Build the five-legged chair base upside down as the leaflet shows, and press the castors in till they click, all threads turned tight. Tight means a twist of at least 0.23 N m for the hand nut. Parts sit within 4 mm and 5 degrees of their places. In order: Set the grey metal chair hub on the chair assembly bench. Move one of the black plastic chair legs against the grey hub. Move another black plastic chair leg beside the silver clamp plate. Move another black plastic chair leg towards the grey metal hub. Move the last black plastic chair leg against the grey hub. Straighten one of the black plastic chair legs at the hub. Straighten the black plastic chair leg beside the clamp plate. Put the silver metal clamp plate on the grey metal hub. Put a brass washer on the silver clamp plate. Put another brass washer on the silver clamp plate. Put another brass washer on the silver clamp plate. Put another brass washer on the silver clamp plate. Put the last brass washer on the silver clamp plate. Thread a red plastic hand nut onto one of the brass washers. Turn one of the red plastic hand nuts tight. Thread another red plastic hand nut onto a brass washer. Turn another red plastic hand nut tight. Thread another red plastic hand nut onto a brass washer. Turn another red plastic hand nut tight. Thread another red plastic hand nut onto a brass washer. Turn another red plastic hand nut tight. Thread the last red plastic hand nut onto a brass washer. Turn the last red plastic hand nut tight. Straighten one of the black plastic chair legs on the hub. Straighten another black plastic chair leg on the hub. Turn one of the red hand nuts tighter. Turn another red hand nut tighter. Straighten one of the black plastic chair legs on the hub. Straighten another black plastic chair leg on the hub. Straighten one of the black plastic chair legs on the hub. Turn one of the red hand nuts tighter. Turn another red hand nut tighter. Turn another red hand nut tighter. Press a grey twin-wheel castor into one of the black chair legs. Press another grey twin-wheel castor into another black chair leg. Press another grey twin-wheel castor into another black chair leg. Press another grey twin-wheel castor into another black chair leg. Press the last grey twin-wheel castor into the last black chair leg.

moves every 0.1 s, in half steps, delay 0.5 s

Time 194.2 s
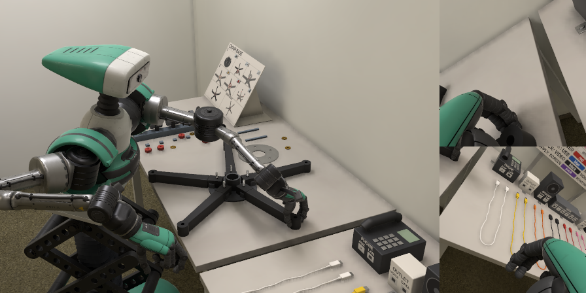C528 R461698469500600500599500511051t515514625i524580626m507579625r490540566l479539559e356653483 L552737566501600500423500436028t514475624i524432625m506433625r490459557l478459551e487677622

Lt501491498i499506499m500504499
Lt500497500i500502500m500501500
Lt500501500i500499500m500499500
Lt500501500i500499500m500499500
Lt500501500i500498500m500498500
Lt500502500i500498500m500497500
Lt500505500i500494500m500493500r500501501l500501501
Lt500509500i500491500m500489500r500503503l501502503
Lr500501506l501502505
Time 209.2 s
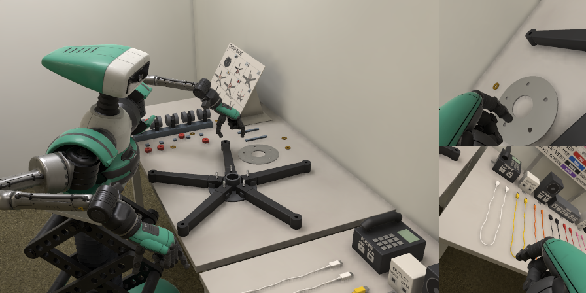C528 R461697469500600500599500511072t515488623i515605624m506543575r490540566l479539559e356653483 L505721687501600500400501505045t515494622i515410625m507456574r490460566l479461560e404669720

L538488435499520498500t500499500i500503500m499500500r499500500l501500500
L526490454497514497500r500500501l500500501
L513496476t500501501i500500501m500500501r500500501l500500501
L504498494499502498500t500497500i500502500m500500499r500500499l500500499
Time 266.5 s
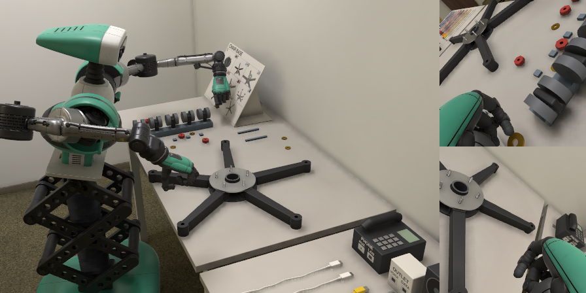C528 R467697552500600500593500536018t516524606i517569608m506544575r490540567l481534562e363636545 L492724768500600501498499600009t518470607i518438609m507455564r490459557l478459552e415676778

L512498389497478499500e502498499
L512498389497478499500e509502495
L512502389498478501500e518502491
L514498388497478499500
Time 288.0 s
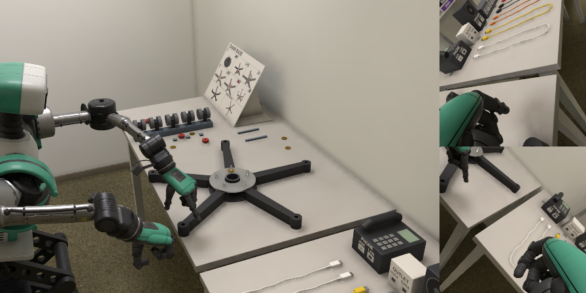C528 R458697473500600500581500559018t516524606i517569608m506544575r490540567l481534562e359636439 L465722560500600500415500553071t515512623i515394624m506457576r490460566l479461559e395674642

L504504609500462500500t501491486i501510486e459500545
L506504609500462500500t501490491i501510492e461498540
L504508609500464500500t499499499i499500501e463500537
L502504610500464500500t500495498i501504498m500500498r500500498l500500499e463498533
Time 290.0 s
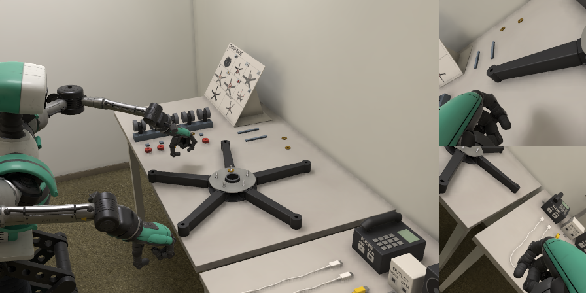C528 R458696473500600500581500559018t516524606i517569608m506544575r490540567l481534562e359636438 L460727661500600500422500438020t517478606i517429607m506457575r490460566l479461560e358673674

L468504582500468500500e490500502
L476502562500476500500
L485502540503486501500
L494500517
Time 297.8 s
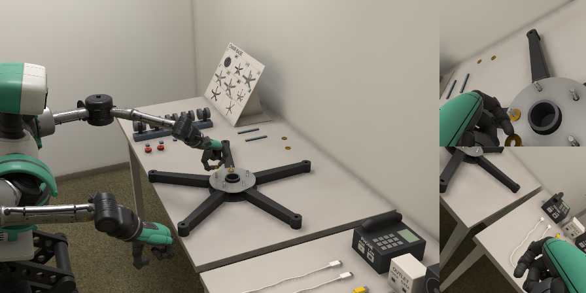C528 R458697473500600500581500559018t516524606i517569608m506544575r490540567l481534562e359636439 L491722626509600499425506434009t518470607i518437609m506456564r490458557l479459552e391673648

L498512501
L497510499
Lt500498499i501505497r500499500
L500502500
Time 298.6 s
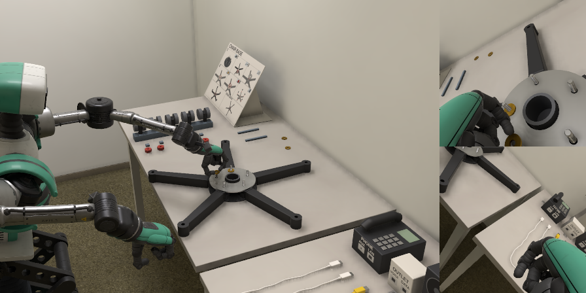C528 R458697473500600500581500559018t516524606i517569608m506544575r490540567l481534562e359636439 L491728626509600499425506434009t518470607i518437609m506456564r490458557l479459552e391676648

L500520500
L500518500
L498512501
hold
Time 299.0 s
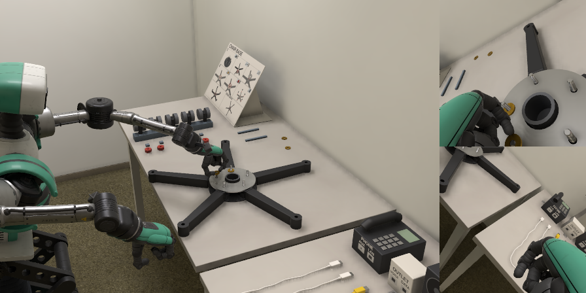C528 R458697473500600500581500559018t516524606i517569608m506544575r490540567l481534562e359636439 L491728626509600499425506434009t518470607i519438608m506456564r490458558l479459552e391676648

hold
hold
hold
hold
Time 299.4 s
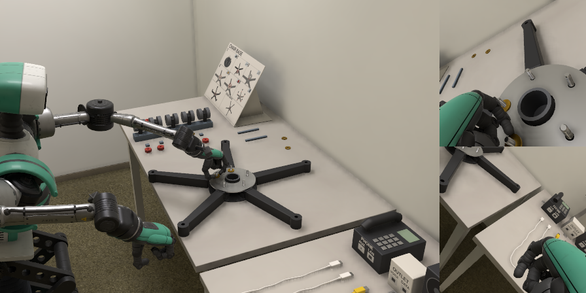C528 R458697473500600500581500559018t516524606i517569608m506544575r490540567l481534562e359636439 L491732626509600499425506434009t518470607i519438608m506456564r490458558l479459552e391678647

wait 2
Lt500499499i500502499
Lt499500500i500501500
Lt500501500i500499500
L498500501t500502500i500498500
Lt500503500i500497500
Lt499507500i499493500m500501504r500500502l500501502
Lt499508500i499493500m500501507r500500504l500501503
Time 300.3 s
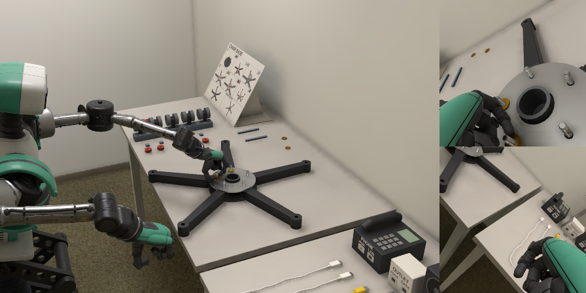C528 R458697473500600500581500559018t516524606i517569608m506544575r490540567l481534562e359636439 L491733626509600499425506434009t518470607i519438608m506456564r490458558l479459552e391678647

Lt499507500i499495500m500501507l500501503
Lt499505500i499498500m500500505r500500503
Lm500500503l500500502
Lr500500502
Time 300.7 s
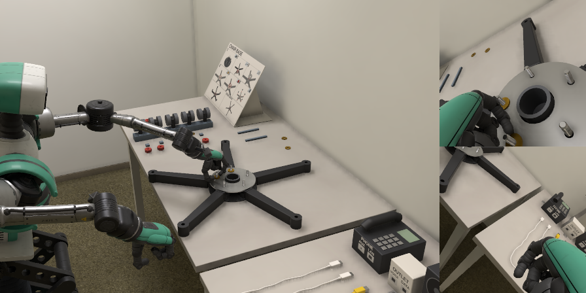C528 R458697473500600500581500559018t516524606i517569608m506544575r490540567l481534562e359636439 L491733627509600499425506434011t518472607i519436608m506456564r490458558l479459552e391678647

Lt500499500m500500501r500500502l500500502
L499490498
L500474500r500501501l500500501
L500456500501500502500t500498500m500500501r500501501l501500501
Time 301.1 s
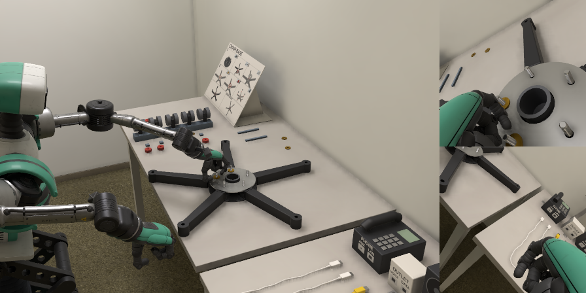C528 R458697473500600500581500559018t516524606i517569608m506544575r490540567l481534562e359636439 L491733627509600499425506434023t517480606i517429608m506457572r490458562l478460556e391678647

L500444500500500506500e509468495
L502442499502500510500t501498500r500501501
L502452499502500512500l500501501
L501468497502500512500t500499500
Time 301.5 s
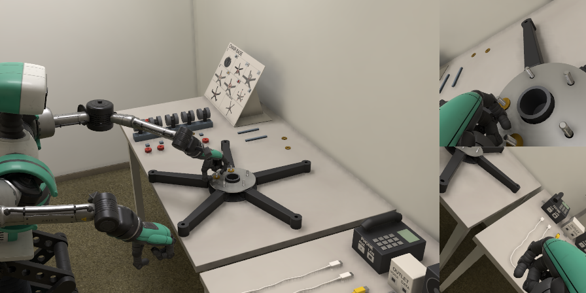C528 R458697473500600500581500559018t516524606i517569608m506544575r490540567l481534562e359636439 L491732626509600499425506434023t516480606i517429608m506457574r490458564l478460558e391678647

L500484500500500506500
hold
hold
L500500500
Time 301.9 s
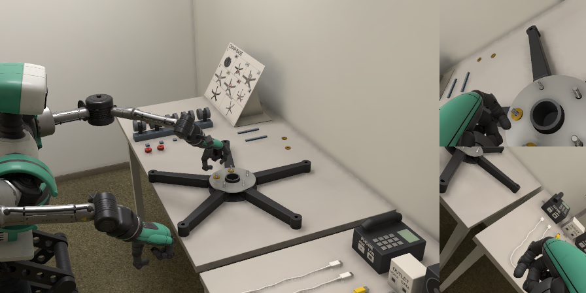C528 R458697473500600500581500559018t516524606i517569608m506544575r490540567l481534562e359636439 L491722627505600500425504434021t516479606i517429608m506457574r490459565l479460559e392672647

B501500500
B504501500
B509502500
B514504500
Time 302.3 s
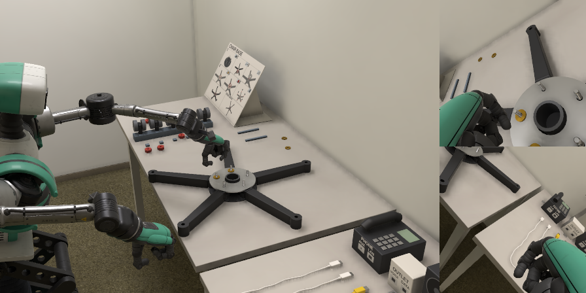C528 R458697473500600500581500559018t516524606i517569608m506544575r490540567l481534562e359636439 L491718626500600500425500434020t517478606i517429608m506457574r490460566l478461560e394670644

B518506500
B522507500
B527507500
B531508500
B534510500
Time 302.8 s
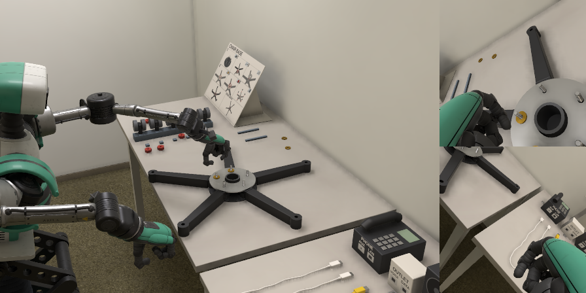C528 R459696473500600500581500559018t516524606i517569608m506544575r490540567l481534562e361636440 L492718627500600500425500434020t517478606i517429608m506457574r490460566l478461560e395670645

B536511500
B539511500
B540512501
B542512501
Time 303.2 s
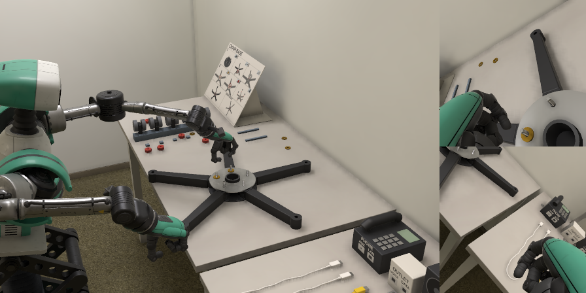C528 R465696479500600500581500559018t516524606i517569608m506544575r490540567l481534562e368636445 L499718632500600500425500434020t517478606i517429608m506457574r490460566l478461560e403670651

B542512500
B543512500
B542513500
B541512500
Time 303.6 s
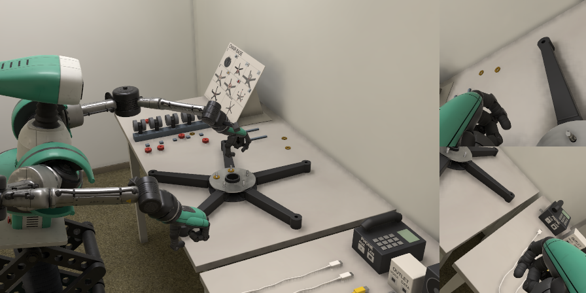C528 R478697488500600500581500559018t516524606i517569608m506544575r490540567l481534562e381636455 L511718642500600500425500434020t517478606i517429608m506457574r490460566l478461560e415670661

B539511500
B537511500
B534510500
B531509500
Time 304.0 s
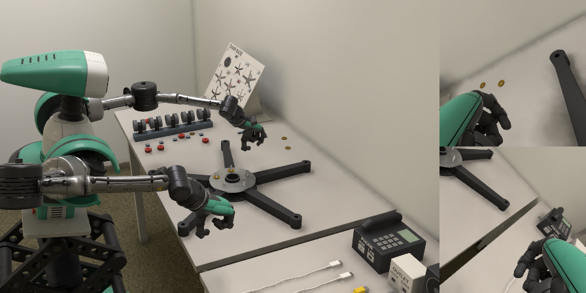C528 R494697501500600500580500559018t516524606i517569608m506544575r490540567l481534562e396636466 L527718654500600500425500434020t517478606i517429608m506457574r490460566l478461560e430670672

B528508500
B524507500
B519505500
B515504500
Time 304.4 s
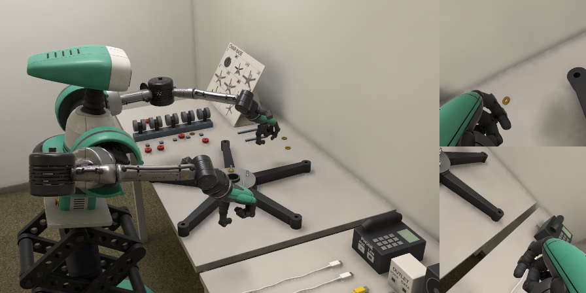C528 R506697510500600500580500559018t516524606i517569608m506544575r490540567l481534562e409636477 L539718664500600500425500434020t517478606i517429608m506457574r490460566l478461560e443670683

B510503500
B505502500
hold
hold
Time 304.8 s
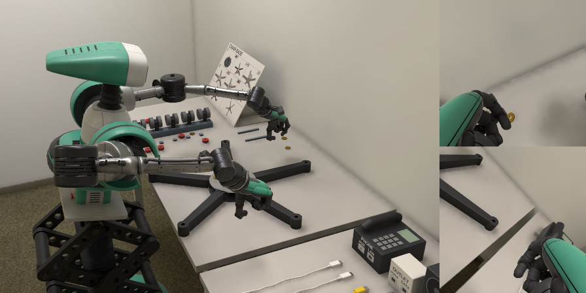C528 R518697519500600500580500559018t516524606i517569608m506544575r490540567l481534562e419636485 L551718673500600500425500434020t517478606i517429608m506457574r490460566l478461560e453670690

hold
hold
hold
hold
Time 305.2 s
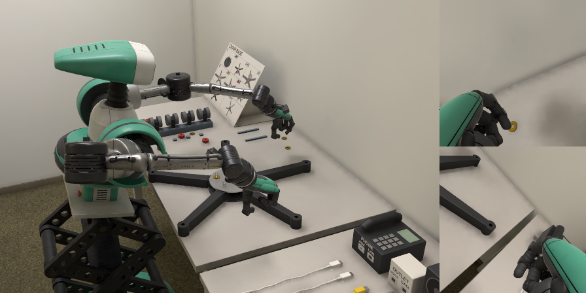C528 R522697522500600500580500559018t516524606i517569608m506544575r490540567l481534562e423636488 L555718676500600500425500434020t517478606i517429608m506457574r490460566l478461560e457670693

hold
L506508517500508500500
L517518534500516500500
L526530552500524500500
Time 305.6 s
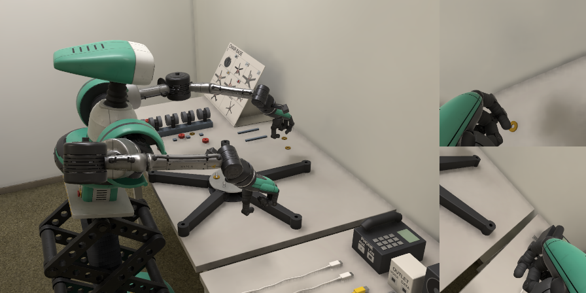C528 R521697522500600500580500559018t516524606i517569608m506544575r490540567l481534562e423636488 L554718676500600500425500434020t517478606i517429608m506457574r490460566l478461560e457670693

L529534562500530500500
L530536566499532498500
L529534562499530498500
L522526549501524497500
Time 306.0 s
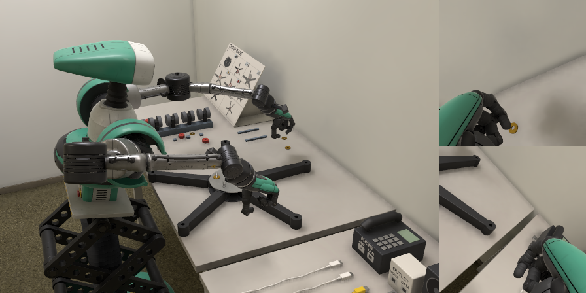C528 R521697522500600500580500559018t516524606i517569608m506544575r490540567l481534562e423636488 L555719678500600500423500437020t517478606i517429608m506457574r490460566l478461560e457671694

L517518534501516497500
L509508518
L502502506500502500500
hold
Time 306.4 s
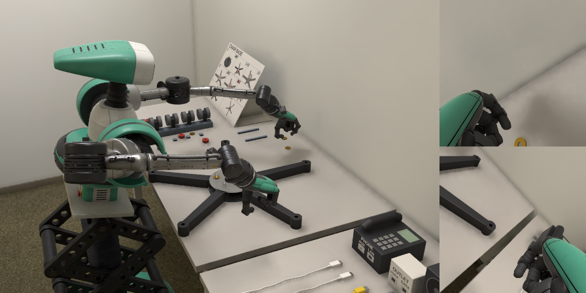C528 R521697522500600500580500559018t516524606i517569608m506544575r490540567l481534562e423636488 L562726690499600500411499454020t517478606i517429608m506457574r490460566l478461560e456675695

hold
L500500500
hold
L500500500
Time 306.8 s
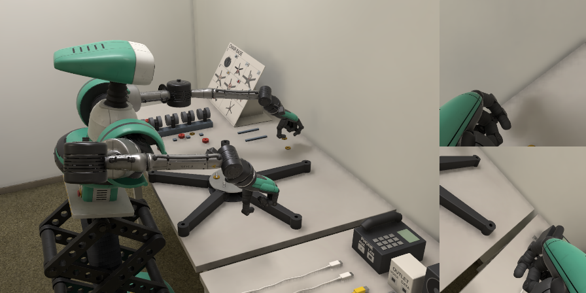C528 R522697522500600500580500559018t516524606i517569608m506544575r490540567l481534562e423636488 L565730696500600500407500463020t517478606i517429608m506457574r490460566l478461560e457677692

L502500499
hold
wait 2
L496518501
L492540503500502500500
